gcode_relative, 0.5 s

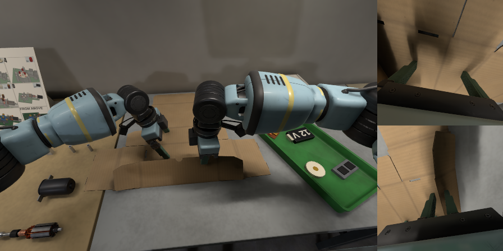R 460 -76 64, 1 0 -100, -100 0 -1, 22. L 563 42 17, 0 -35 -94, 100 0 0, 109. Base. Head -5 46. Camera 178 -6 496, 69 -6 -72, -9 -100 0

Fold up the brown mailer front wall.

T1 G91 G1 X-103.3 Y-50.5 Z49.1 A0.0 B3.3 C0.0 S45.0
T2 G91 G1 X0.0 Y0.0 Z0.0 A0.0 B0.0 C0.0 S110.0
